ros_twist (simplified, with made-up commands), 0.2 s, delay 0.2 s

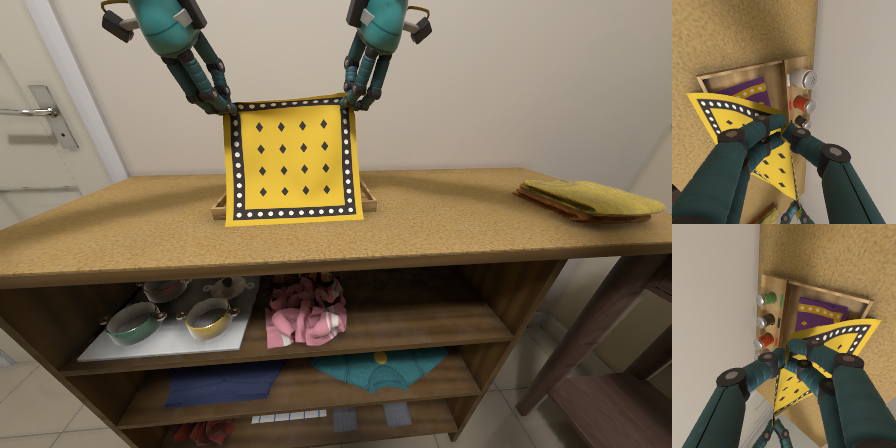R 658 -27 1050, 50 30 -81, -77 -28 -57, 0, tips 0 -3 145, 12 12 145, -12 4 148. L 628 189 1042, 58 -15 -80, 81 -5 59, 0, tips 0 5 147, 12 -6 148, -12 -5 148. Base. Head 0 29. Camera 198 0 1043, 88 0 -48, 0 -100 0

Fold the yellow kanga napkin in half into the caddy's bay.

right_twist: {linear: {x: 0.128, y: 0.021, z: -0.075}, angular: {x: 0.03, y: -0.19, z: -0.01}}
right_gripper: {position: 0.000}
right_thumb: {thumb_x: 0.000, thumb_y: 0.000, thumb_z: 0.000}
right_index: {index_x: 0.000, index_y: 0.000, index_z: 0.000}
right_middle: {middle_x: 0.000, middle_y: 0.000, middle_z: 0.000}
left_twist: {linear: {x: 0.130, y: 0.019, z: -0.075}, angular: {x: 0.04, y: -0.18, z: 0.02}}
left_gripper: {position: 0.000}
left_thumb: {thumb_x: 0.000, thumb_y: 0.000, thumb_z: 0.000}
left_index: {index_x: 0.000, index_y: 0.000, index_z: 0.000}
left_middle: {middle_x: 0.000, middle_y: 0.000, middle_z: 0.000}
cmd_vel: {linear: {x: 0.000, y: 0.000}, angular: {z: 0.00}}
head: {pan: 0.00, tilt: 0.00}
